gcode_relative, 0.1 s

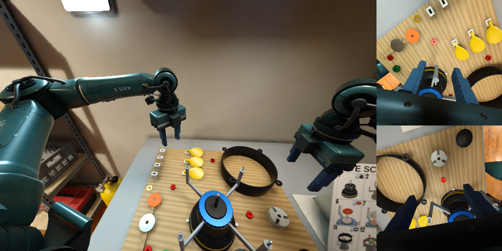R 430 -181 292, 0 0 -100, -97 -26 0, 82. L 429 220 290, 0 0 -100, 88 -47 0, 46. Base. Camera 113 32 582, 79 30 -54, 35 -94 0

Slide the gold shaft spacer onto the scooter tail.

M100 (base) -1.8 -1.2 0.0
